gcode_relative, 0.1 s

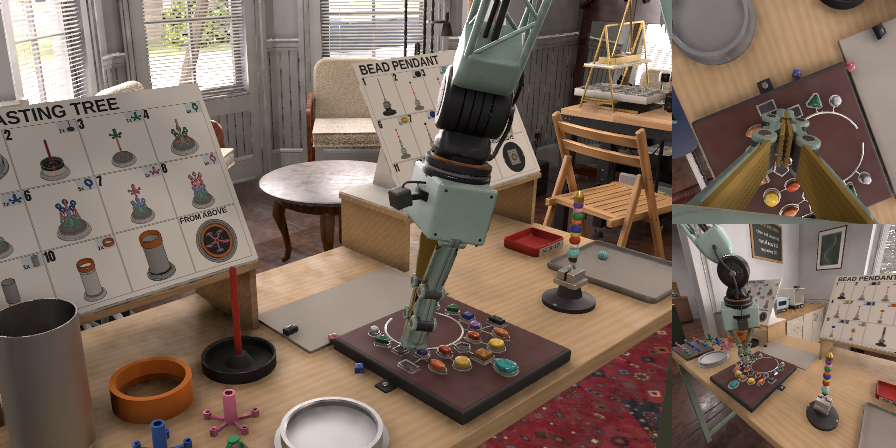R 630 -212 59, 11 18 -98, 86 -51 0, 0. Base. Camera 7 457 559, 72 -60 -34, -65 -76 -2

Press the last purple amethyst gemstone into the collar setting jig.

G4 P0
